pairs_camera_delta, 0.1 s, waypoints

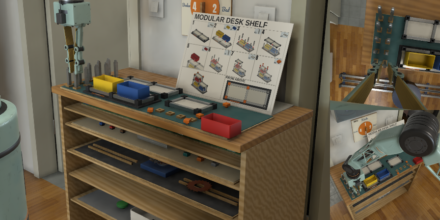R -335 -161 1951, 1 95 31, 73 21 -65, 22. Camera 558, -1 -95 -32

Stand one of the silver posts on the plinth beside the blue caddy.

position x=+0 y=+12 z=+4 rotation rx=+0.3 ry=+0.1 rz=+0.0 grip=-22
